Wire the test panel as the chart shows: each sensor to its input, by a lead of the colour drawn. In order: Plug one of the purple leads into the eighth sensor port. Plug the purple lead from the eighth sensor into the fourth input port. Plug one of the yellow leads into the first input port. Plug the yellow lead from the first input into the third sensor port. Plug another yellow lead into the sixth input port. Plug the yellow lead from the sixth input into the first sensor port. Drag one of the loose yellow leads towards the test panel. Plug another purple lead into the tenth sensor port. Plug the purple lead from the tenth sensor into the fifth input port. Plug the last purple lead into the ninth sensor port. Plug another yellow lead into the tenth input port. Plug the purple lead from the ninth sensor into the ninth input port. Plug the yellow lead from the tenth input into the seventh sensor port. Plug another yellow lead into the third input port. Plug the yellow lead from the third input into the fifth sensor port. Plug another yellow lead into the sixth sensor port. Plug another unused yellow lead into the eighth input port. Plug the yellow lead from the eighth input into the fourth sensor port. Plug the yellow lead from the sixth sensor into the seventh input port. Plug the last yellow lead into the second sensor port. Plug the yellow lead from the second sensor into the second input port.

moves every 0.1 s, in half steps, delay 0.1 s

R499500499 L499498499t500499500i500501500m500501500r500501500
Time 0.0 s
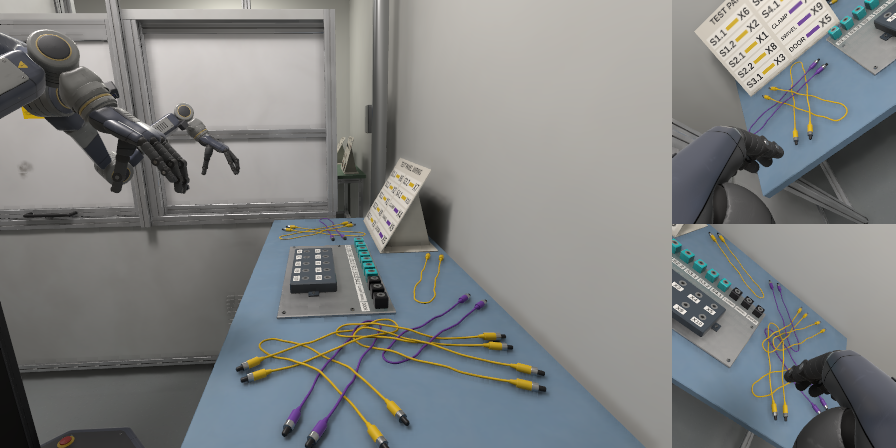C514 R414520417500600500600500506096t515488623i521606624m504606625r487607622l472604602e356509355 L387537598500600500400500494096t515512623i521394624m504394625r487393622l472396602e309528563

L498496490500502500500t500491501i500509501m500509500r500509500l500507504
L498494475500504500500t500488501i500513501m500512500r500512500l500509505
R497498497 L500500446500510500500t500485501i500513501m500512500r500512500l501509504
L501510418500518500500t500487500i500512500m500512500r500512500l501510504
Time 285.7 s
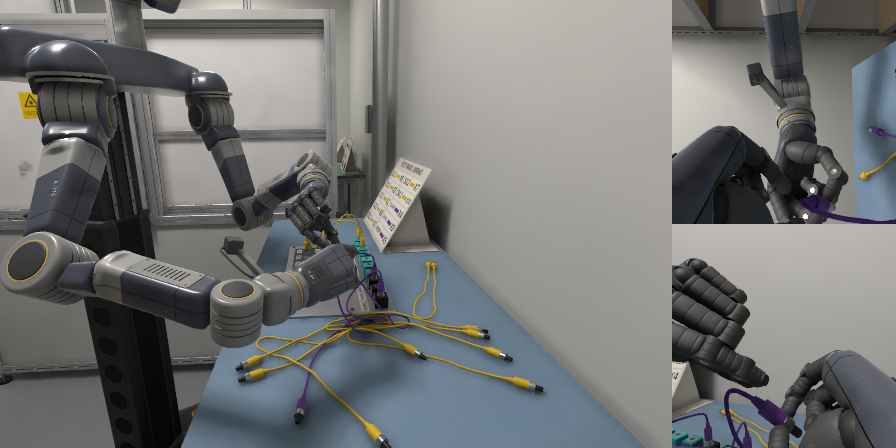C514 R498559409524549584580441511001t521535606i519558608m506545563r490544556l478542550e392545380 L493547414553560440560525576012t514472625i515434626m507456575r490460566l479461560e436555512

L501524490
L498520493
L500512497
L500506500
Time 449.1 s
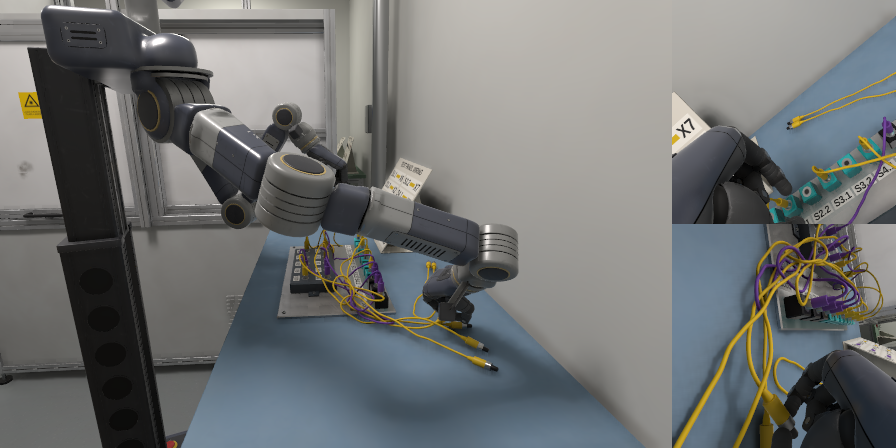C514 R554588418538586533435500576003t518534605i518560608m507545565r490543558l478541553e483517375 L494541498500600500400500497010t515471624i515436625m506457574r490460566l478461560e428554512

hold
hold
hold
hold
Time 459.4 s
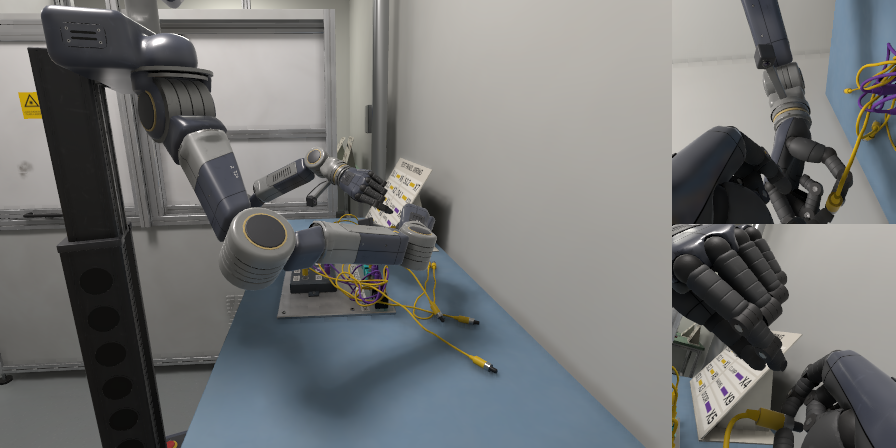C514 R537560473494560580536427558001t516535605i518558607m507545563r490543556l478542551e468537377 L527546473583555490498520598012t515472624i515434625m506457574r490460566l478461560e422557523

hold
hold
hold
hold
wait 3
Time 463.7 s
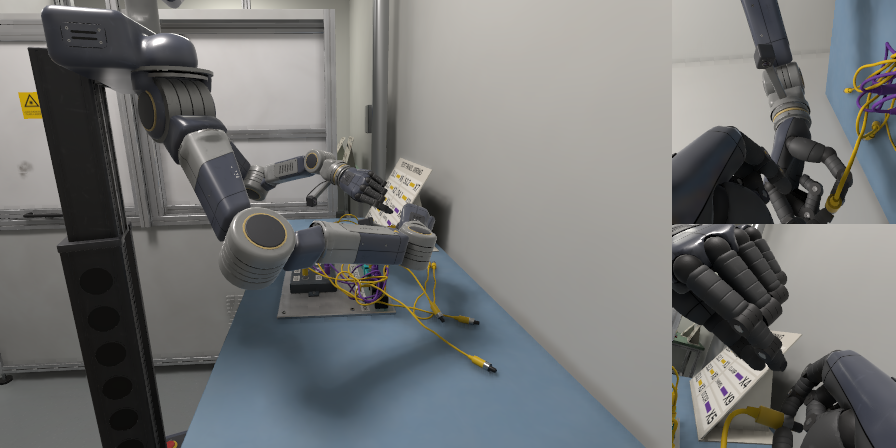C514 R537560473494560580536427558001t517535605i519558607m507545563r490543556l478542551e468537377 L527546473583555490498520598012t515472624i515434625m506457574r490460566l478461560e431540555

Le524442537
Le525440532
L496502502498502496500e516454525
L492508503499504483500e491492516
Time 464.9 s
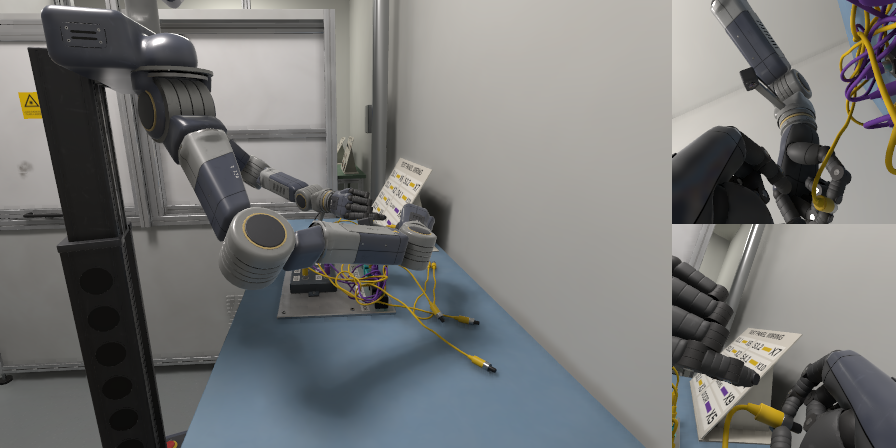C514 R537560473494560580536427558001t519535606i519558607m507545563r490543556l478542551e468537377 L523551474597514482514523596012t515472624i515434625m506457574r490460566l478461560e426533565

L508518497496502483500
L518514495499500492500
L521512492500500497500
L519512493
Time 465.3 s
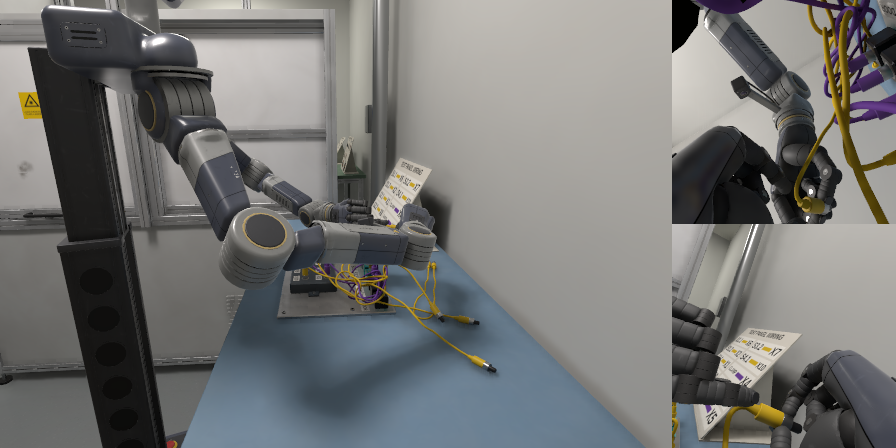C514 R537560473494560580536427558001t519535606i519558607m507545563r490543556l478542551e468537377 L525554474598500480519523595012t515472624i515434625m506457574r490460566l478461560e428535562

L515508495
L510504498
L504502498
hold
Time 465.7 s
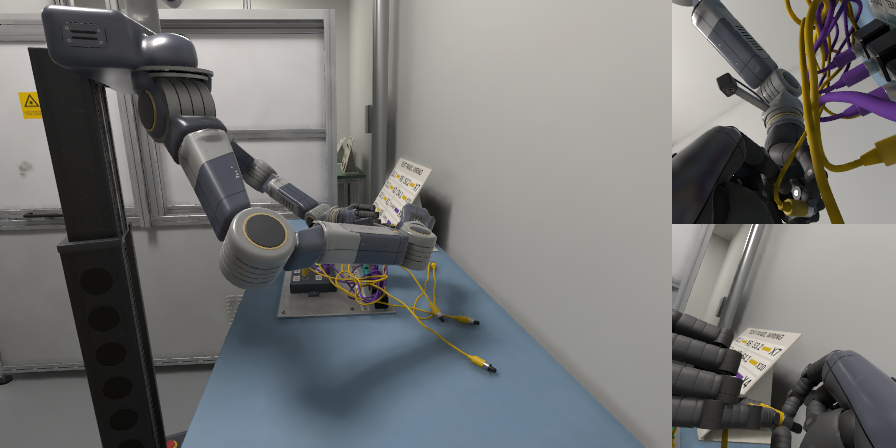C514 R537560473494560580536427558001t519535606i519558607m507545563r490543556l478542551e468537377 L530557472598499480520523595012t515472624i515434625m506457574r490460566l478461560e432535558

hold
hold
hold
L496496504499506501500t500495500i500504500
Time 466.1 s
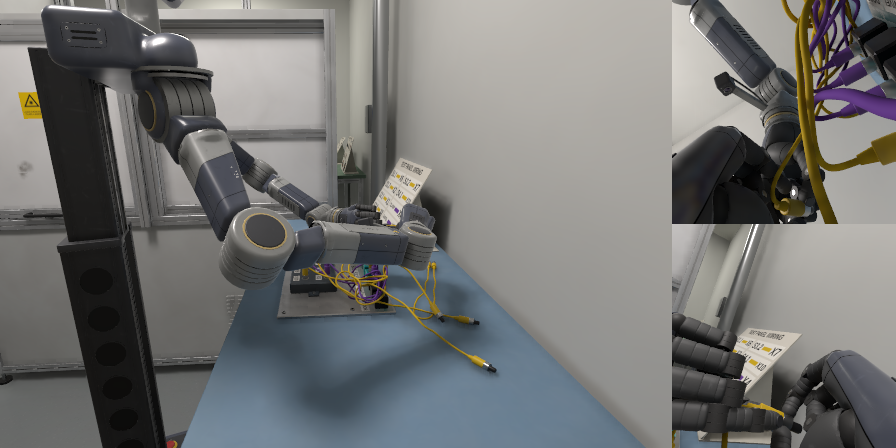C514 R537560473494560580536427558001t519535606i519558607m507545563r490543556l478542551e468537377 L530557472598500480519523595012t515472624i515434625m506457574r490460566l478461560e432535558

L496496507500512503500e528460514
L498496506500510503500t500495500i500505500
Lt500496500i500505500
Lt500496500i500505500
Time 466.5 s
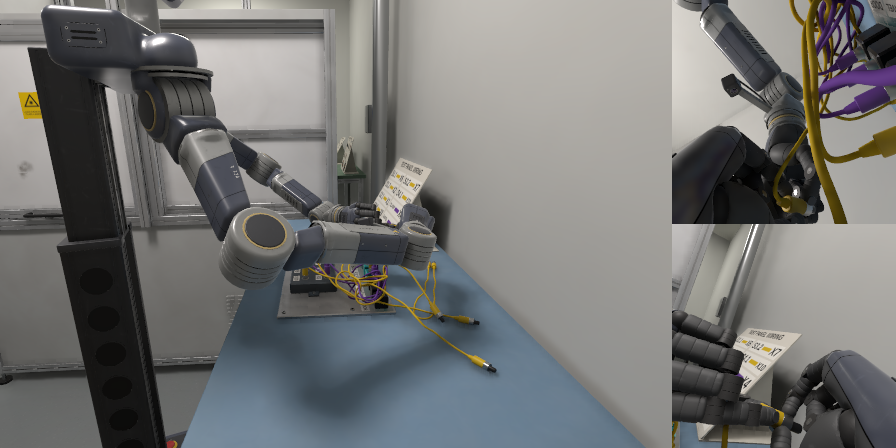C514 R537560473494560580536427558001t519535606i519558607m507545563r490543556l478542551e468537377 L530557472597501474525523594006t515468624i515438625m506457574r490460566l478461560e436530560

Lt500498500i501505500
Lt500495498i501506498l501500499
Lt501485494i502514494m500500497r500500497l501499498
Lt503476490i504522490l501500497
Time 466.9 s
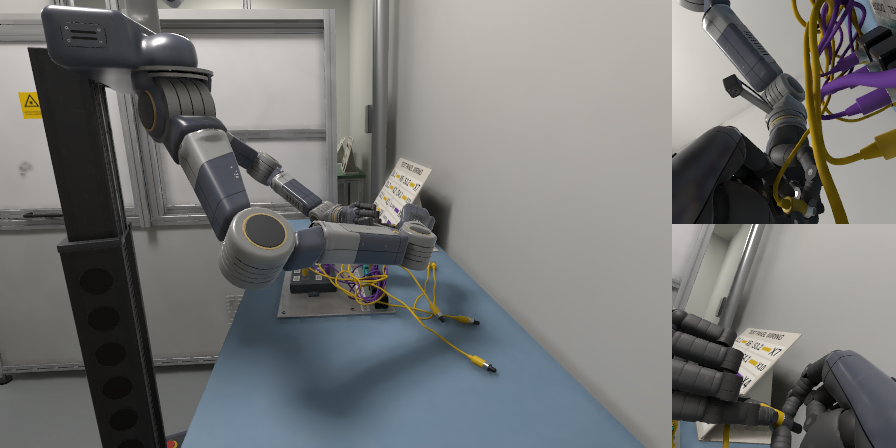C514 R537560473494560580536427558001t519535606i519558607m507545563r490543556l478542551e468537377 L530557472597501474525523594003t515467625i516441626m506457574r490460566l478461560e436530560

Lt503475490i504523490m500500497r500500497l501500497
Lm500500497r500500497l501500497
Lm500500497r500500497
Lt503477491i502524489m500500497r500500497l500500498
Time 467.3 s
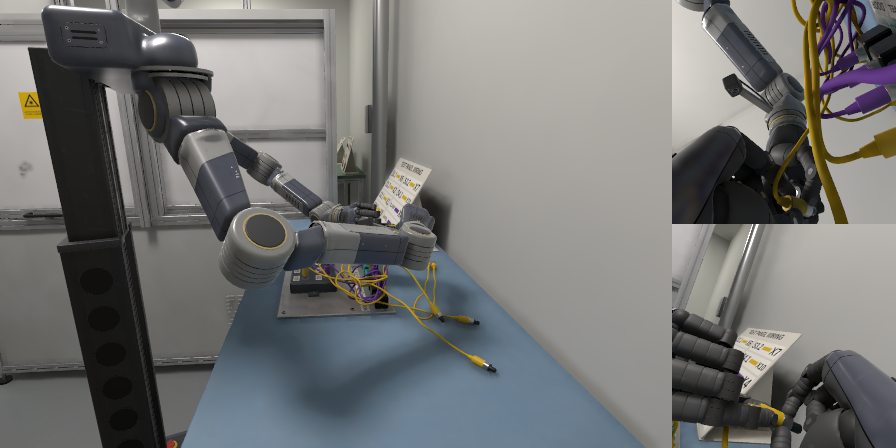C514 R537560473494560580536427558001t519535606i519558607m507545563r490543556l478542551e468537377 L530557472597501474525523594000t515464624i518442625m506457570r490460562l479461556e436530560

Rt502510495i502492496 Lm500500497r500499497l500500498
Rt500503499i500497499
Rt500499500i500501500 Li504523489m500500497r500499497l500499498
Rt500497500i499502499
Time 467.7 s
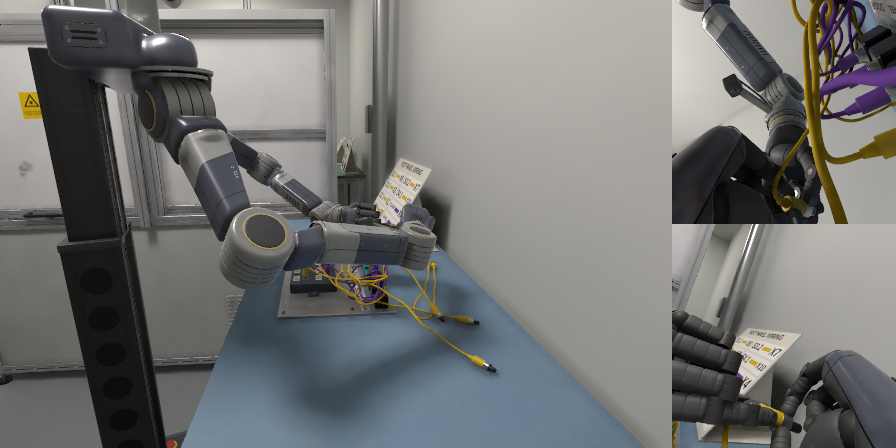C514 R537560473494560580536427558001t519535606i519558608m507545563r490543556l478542551e468537377 L530557472597501474525523594000t515464624i516442625m506456567r490459559l479461554e436530560

Rt501497500i500503499
Rt500496501i499504500m500500501 Lm500499498r500499499l500499499
Rt499496500i499505500m500499505r500500503l500499501
Rm500500506r500498506l501498505
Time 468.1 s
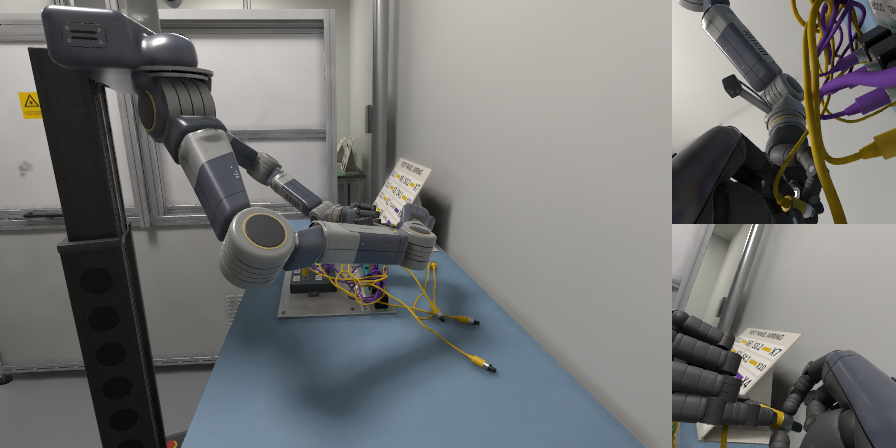C514 R537559473494560580536427558008t519531606i518562607m507545563r490543556l478542551e468537377 L530557472597501474525523594000t515464624i516442625m507456564r490459557l478460552e436530560

Rm500500506r500496505l500498504
Rm499500506r500498505l500498506
R499498499r500499503l500499504
R505494491m500500503l501500504
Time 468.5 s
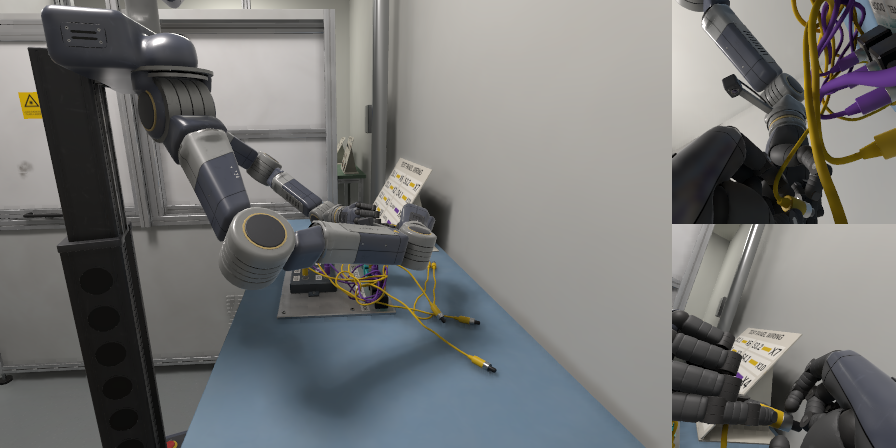C514 R537560473494560580536427558012t518528606i517566607m507544570r490540562l478540555e468537377 L530557472597501474525523594001t515464624i516442625m507455563r490458556l478459551e436530560

R512486481m500500502r500500502
R521476468t500503499i500497499m500500501r500500501l501500500
R530468454496502499500t500500501i500500501r500500501l500500501 L497498500
R529466449477510501500t500504499i500497499m500500499l500500499 L491490495
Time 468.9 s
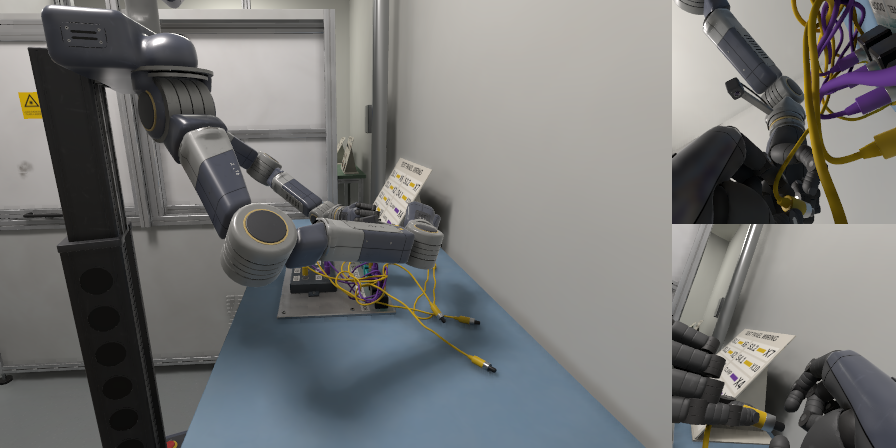C514 R540557469494560580536427558011t518529606i518565607m506544574r490540565l479539559e470535376 L530557472597501474525523594001t515464624i516442625m507455563r490458556l478459551e436530560

R524472452460518502500t500499500i500500501m500500501l500500501 L482480490
R512486462449522503500t500499500m500500501 L473470482
R504500474447522506500t500499501 L465460477501498501500
R503508481454520507500 L457452473502496507500
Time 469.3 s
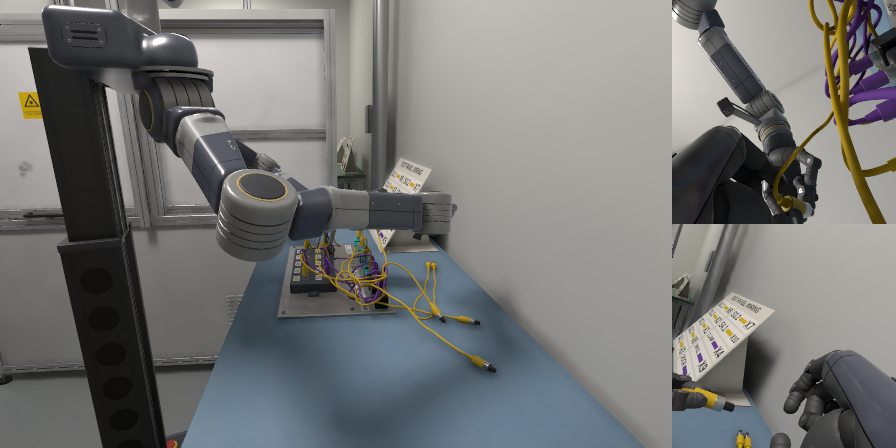C514 R546553458501579561545445570010t518529606i518565608m506543574r490540566l479539560e472519365 L527553469597501474525523594001t515464624i516442625m507455563r490458556l478459551e434531561

R502510486465516506500l500500499 L452450473502492513500
R501508487479510506500 L445450481504486522500
R501504487490504502500 L440454490505484531500
R499500492 L441466504504480538500
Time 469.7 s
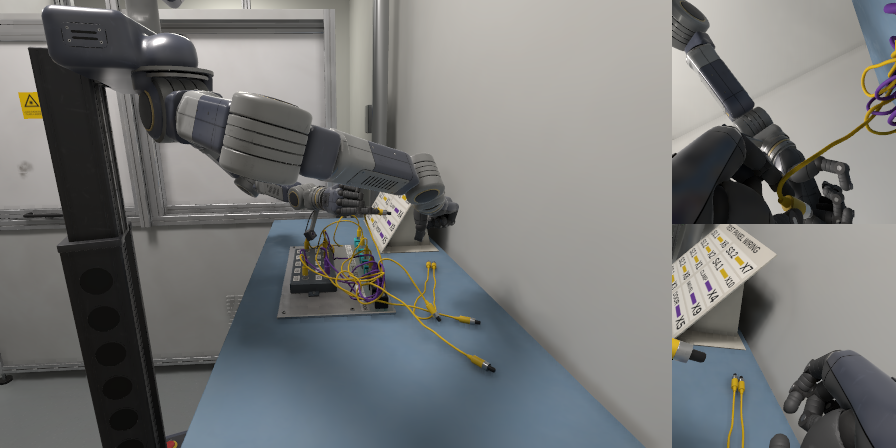C514 R547556453502593538556468576010t518529607i518565608m506543574r490540566l478539559e477498362 L517543464597512481516523596001t515464624i516442625m507455563r490458556l478459551e422542559

L446480522504476544500
L458496535503474548500
L474506544500470551500
R499500504 L496514547497470551500
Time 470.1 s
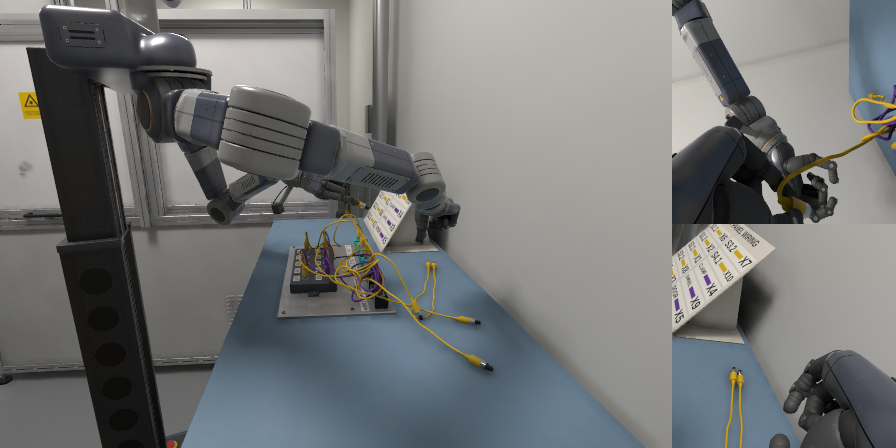C514 R547556451502593537556468576010t518529607i518565608m506543574r490540566l478539559e477497362 L506540468590543498492522597001t515464624i516442625m507455563r490458556l478459551e408558540

L516518546493472550500
L528524544492472549500
L535528539490472547500
L538532536488474543500
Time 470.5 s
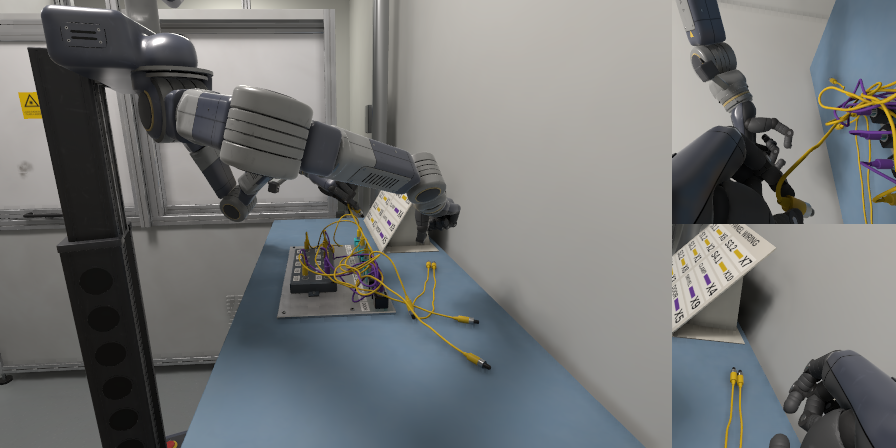C514 R547556452502593537556469576010t518529607i518565608m506543574r490540566l478539559e477497362 L508545479566574513463517591001t515464624i516442625m507455563r490458556l478459551e420554540

L536536532487476539500
L533546526482478538500
L527554521481478537500
L519558514483480531500
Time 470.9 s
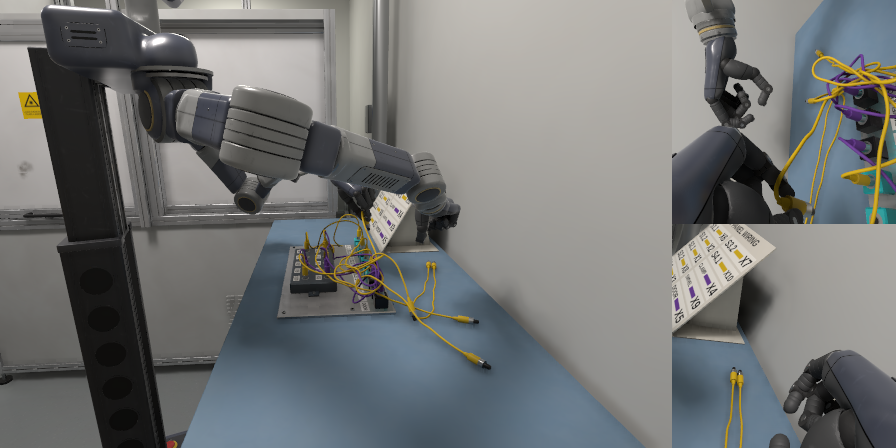C514 R547556452502593537556469576010t518529607i518565608m506543574r490540566l478539559e477497362 L515555486537592514442511581001t515464624i516442625m507455563r490458556l478459551e430548540

L510558509486482525500t504477490i504523490r500499499l500499500
L504552504490488518500
L500544503494492510500
L497536500
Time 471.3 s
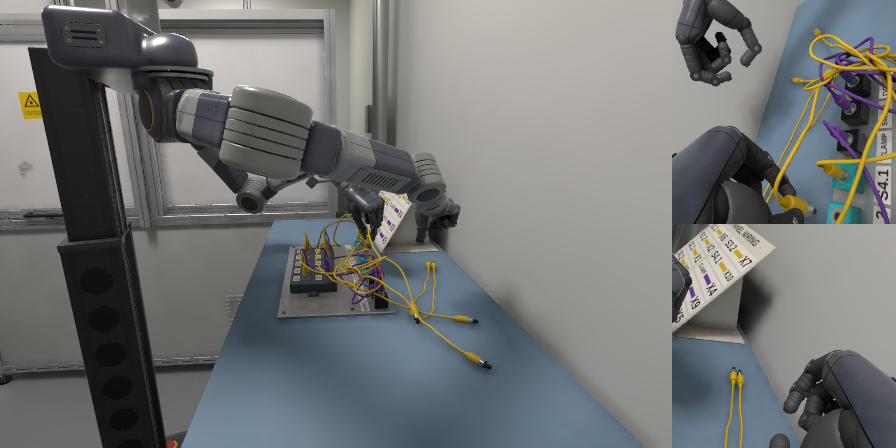C514 R547556452502593537556469576010t518529607i518565608m506543574r490540566l478539559e477497362 L518568487516598507430506572001t516464624i518442625m507455563r490457556l478458551e431548538

L497530500
L496520502t504478491i502524489
L497512503
hold
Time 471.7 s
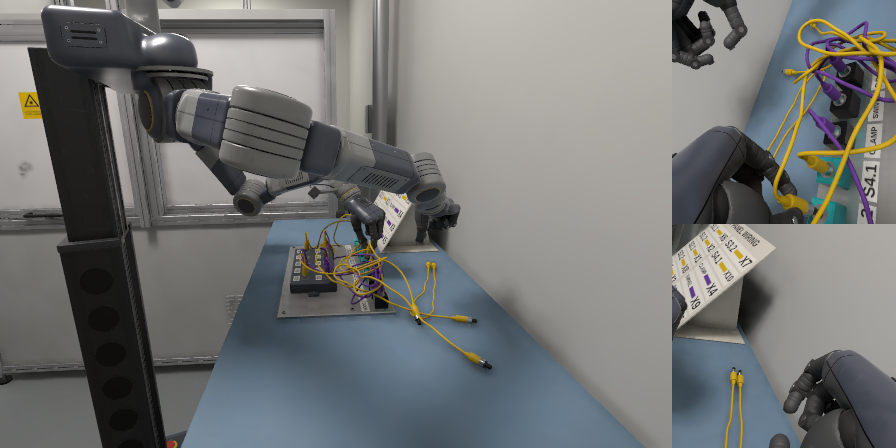C514 R547556452502593537556469576010t518529607i518565608m506543574r490540566l478539559e477497362 L518575487514599506429505570000t516464624i517441625m507455563r490457556l478458551e429550537

hold
hold
hold
hold
